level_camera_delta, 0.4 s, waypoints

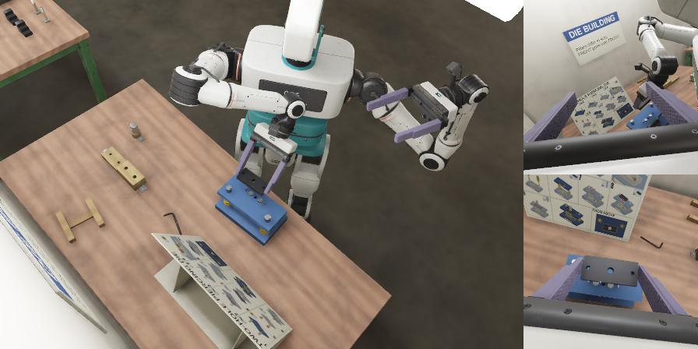R 52 1065 660, -38 80 -47, -79 -1 61, 100. L 377 793 685, -93 15 -35, -31 22 92, 128. Base. Camera 1283, 6 84 54, 100 -7 0

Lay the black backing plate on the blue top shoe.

R513570506499503500490 L500500500500500500500 B500500500
